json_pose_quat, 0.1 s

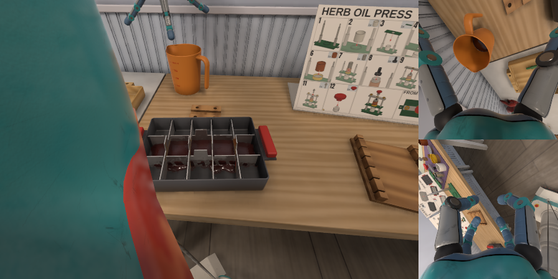R 368 -401 266, 56 10 -82, -70 60 -40, 47, tips 0 -30 124, 30 0 124, 0 30 123, -30 0 123. L 317 587 236, 16 17 -97, -33 -92 -22, 126, tips 0 104 100, 103 0 102, 0 -103 101, -103 0 101. Base. Head 58 46. Camera 119 67 353, 37 59 -72, 85 -53 0
{"right": {"position": [0.368, -0.401, 0.266], "rotation": [0.285, -0.440, 0.847, -0.088], "gripper": 0.047, "thumb": [0.000, -0.030, 0.124], "index": [0.030, 0.000, 0.124], "middle": [0.000, 0.030, 0.123], "ring": [-0.030, 0.000, 0.123]}, "left": {"position": [0.317, 0.587, 0.236], "rotation": [0.099, -0.977, 0.176, -0.065], "gripper": 0.126, "thumb": [0.000, 0.104, 0.100], "index": [0.103, 0.000, 0.102], "middle": [0.000, -0.103, 0.101], "ring": [-0.103, 0.000, 0.101]}, "base": [0.000, 0.000, 0.000], "head": [1.011, 0.805]}

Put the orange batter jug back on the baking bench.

{"right": {"position": [0.368, -0.400, 0.267], "gripper": 0.048, "middle": [0.000, 0.030, 0.122], "ring": [-0.031, 0.000, 0.123]}, "left": {"position": [0.311, 0.581, 0.240], "rotation": [0.104, -0.976, 0.177, -0.071], "thumb": [0.000, 0.105, 0.100], "index": [0.105, 0.000, 0.099], "middle": [0.000, -0.105, 0.099], "ring": [-0.105, 0.000, 0.100]}, "head": [1.009, 0.805]}
